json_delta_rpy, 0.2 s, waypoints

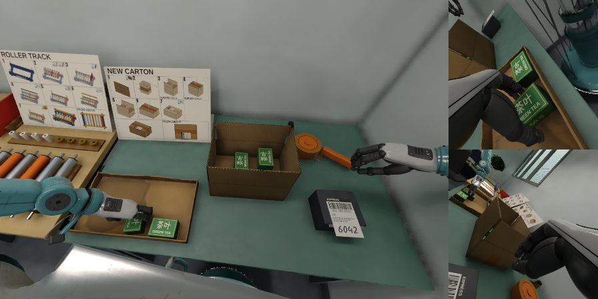R 463 -287 207, 13 40 -91, 27 86 42, 6, tips 15 37 124, 21 57 126, 4 58 125. L 250 338 39, 7 13 -99, -30 95 10, 71, tips 15 -4 124, 21 -90 125, 4 -90 125. Base. Head 12 52. Camera 132 16 624, 60 13 -79, 21 -98 0

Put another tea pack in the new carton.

{"right": {"position": {"x": -0.1, "y": -0.1, "z": 0.1}, "thumb": {"thumb_x": -0.2, "thumb_y": -0.6, "thumb_z": -0.4}, "index": {"index_x": 0.0, "index_y": 0.7, "index_z": -0.7}, "middle": {"middle_x": 0.0, "middle_y": 0.2, "middle_z": -0.5}}, "left": {"position": {"x": -1.3, "y": -3.3, "z": -8.0}, "thumb": {"thumb_x": 0.1, "thumb_y": 0.2, "thumb_z": 0.0}, "index": {"index_x": 0.0, "index_y": 0.2, "index_z": 0.0}, "middle": {"middle_x": 0.0, "middle_y": -0.1, "middle_z": 0.0}}, "head": {"pan": -0.1, "tilt": -0.1}}
